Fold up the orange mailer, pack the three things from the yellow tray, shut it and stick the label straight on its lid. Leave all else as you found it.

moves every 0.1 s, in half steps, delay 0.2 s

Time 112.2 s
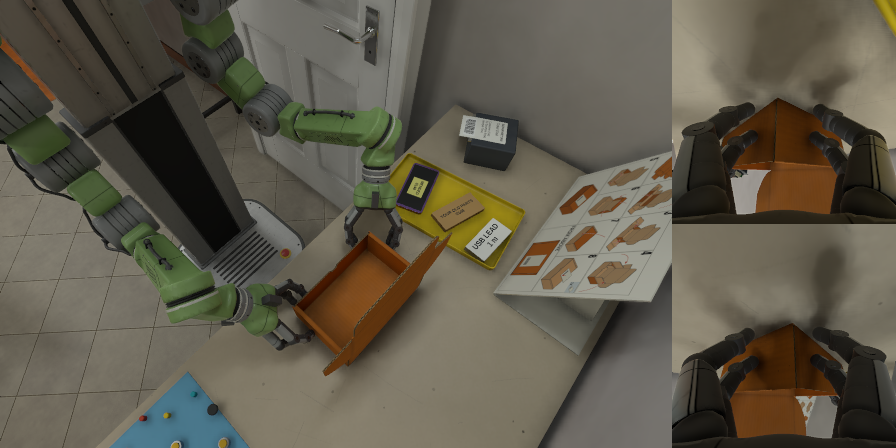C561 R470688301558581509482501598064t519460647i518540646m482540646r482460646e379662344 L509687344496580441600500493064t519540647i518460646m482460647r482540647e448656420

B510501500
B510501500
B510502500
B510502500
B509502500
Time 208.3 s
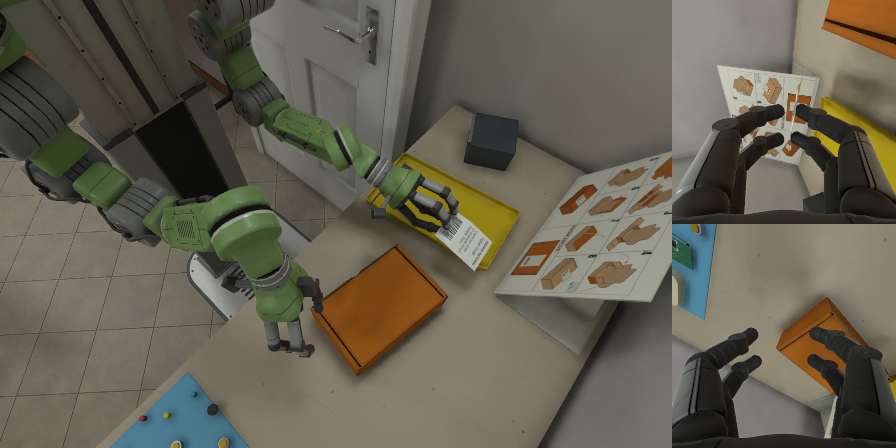C561 R475653289519595476515522596057t519464647i518536646m482536647r482464647e405634334 L544658342582531451475595519011t518518645i518492643m482493642r482515644e440655427

Lt500498501i500501501m500501501r500498501
R509504495503500503500t500506500i500495500m500494500r500506500 L492494497497504497500t500498501i500502501m500503500r500499501
R525512482512500508500t500511500i500489500m500489500r500511500 L479484489493508492500t500497500i500502500m500502500
R541522467520500514500t500512500i500488500m500488500r500512500 L466476479489512487500i500502500m500502501r500499500
R554530457525500520500t500513500i500488500m500488500r500513500 L457470472485518482500t500500501i500499501m500500501r500500501
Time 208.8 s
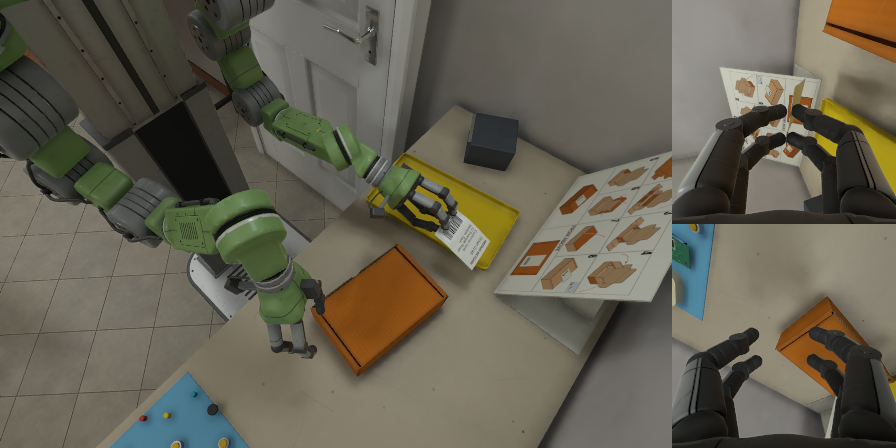C561 R477655287516597479514518597048t519469647i518533646m482532647r482468647e409632332 L542656341581528448478596517001t518514644i518497642m482496642r482511644e439655428

R551526461524502518500t500506500i500489500m500493500r500506500 L446474467487518484500t500502501i500497502m500499501r500501501
R535514474517502511500t500506500i500495500m500495500r500506500 L438486462492516490500i500496502m500499501r500502501
R516506487508500505500i500496500m500495500r500504500 L433494460496516495500t500501501i500497502m500497502r500501501
Rt500507498i500494498m500491497r500509497 L430498459497516499500t500501501i500497502m500497502r500502501
R498498501t500501500i500498500m500498500r500502500 L430502459500514500500m500497502
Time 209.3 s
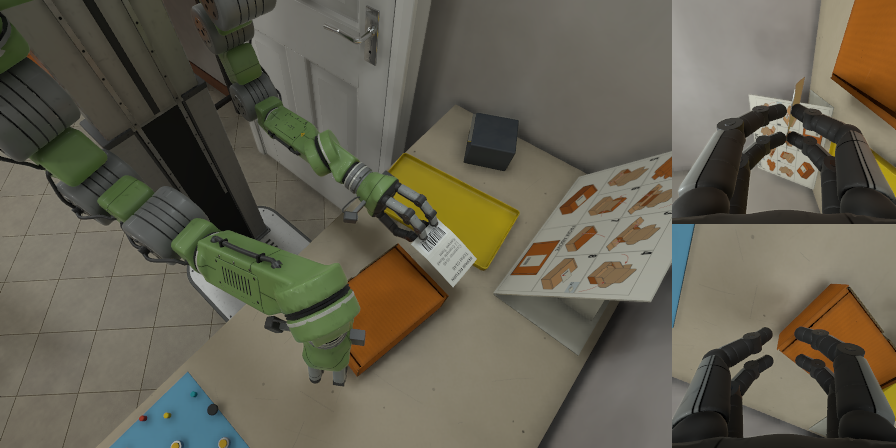C561 R488661279501600498513502599021t519482647i518519646m482519647r482481647e424621320 L525651330574514434490599511005t518515646i518494645m482494645r482512645e436656434

Rt500499500 L432506458500512500500
R500500500 L436508458500510500500t500501500i500499500
Rr500499500 L444510460m500499500
L450512466i500499500r500501500
L458508474m500499500
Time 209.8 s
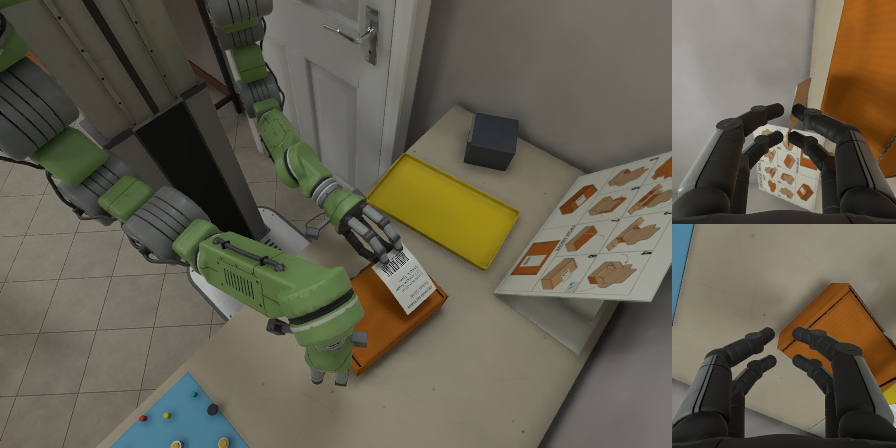C561 R488661279502600497513503599020t519482647i518517646m482518647r482483647e424621320 L509653318568514428491599511008t518516646i518492646m482492646r482513646e439658435

L470504484
L487502494
hold
Lm500499500
hold
